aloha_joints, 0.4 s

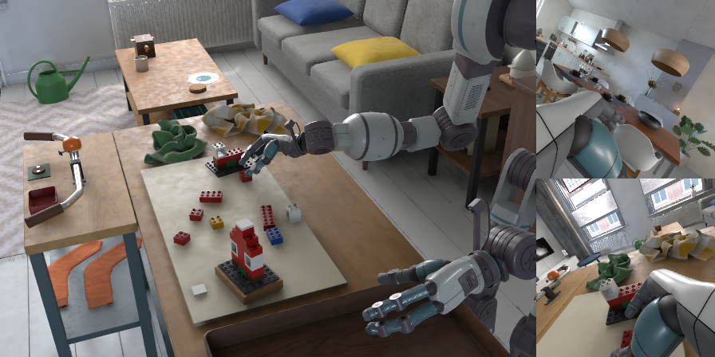R joints -10 16 31 114 -22 -59 123, 415 -708 59, 75 -31 -58, -40 -91 -3, 35, tips 21 20 153, 21 96 154, 9 55 93. L joints 28 25 -17 114 12 -41 83, 762 120 287, 57 -72 -39, -82 -53 -22, 119, tips 21 14 152, 30 -130 154, 6 -130 154. Torso joints 545. Base. Camera 1413 649 1030, -53 -67 -52, -77 64 -4
[0.488, 0.430, -0.304, 1.983, 0.209, -0.714, 1.454, 1.00, 0.021, 0.014, 0.152, 0.030, -0.130, 0.154, 0.006, -0.130, 0.154, -0.181, 0.277, 0.544, 1.991, -0.378, -1.031, 2.147, 0.30, 0.021, 0.020, 0.153, 0.021, 0.096, 0.154, 0.009, 0.055, 0.093, 0.545, 0.000, 0.000, 0.000]

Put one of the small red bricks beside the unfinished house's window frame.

[0.488, 0.430, -0.304, 1.984, 0.209, -0.714, 1.454, 1.00, 0.021, 0.013, 0.152, 0.030, -0.130, 0.154, 0.006, -0.130, 0.154, -0.174, 0.256, 0.538, 1.946, -0.408, -0.984, 2.165, 0.21, 0.022, 0.027, 0.153, 0.023, 0.089, 0.154, 0.009, 0.055, 0.093, 0.545, 0.000, 0.000, 0.000]
